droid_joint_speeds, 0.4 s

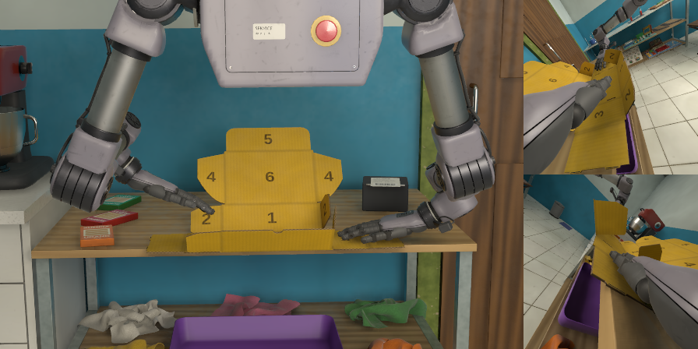R joints 7 19 74 77 -78 -95, 431 -241 771, 12 32 -94, 19 92 34, 32, tips 55 104 75, 31 146 93, 5 156 98, -20 146 96, -44 122 85. L joints -4 24 111 66 -91 -58, 362 244 874, -11 -13 -99, -27 96 -10, 29, tips 55 -104 74, 30 -143 97, 5 -153 102, -20 -144 98, -44 -122 85. Torso joints 537. Base. Camera -1346 89 1309, 98 -3 -18, -3 -100 -1

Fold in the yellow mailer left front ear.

[0.00, 0.00, 0.00, 0.00, 0.00, 0.00, 0.83, 0.005, -0.001, -0.001, 0.000, -0.004, 0.003, 0.000, -0.007, 0.007, 0.000, -0.005, 0.003, 0.000, 0.000, 0.000, -0.58, 0.72, 0.32, 0.30, 0.55, 0.67, 0.70, 0.000, 0.000, 0.000, 0.000, 0.000, 0.000, 0.000, 0.000, 0.000, 0.000, 0.000, 0.000, 0.000, 0.000, 0.000, 0.000, 0.000, 0.000, 0.000]
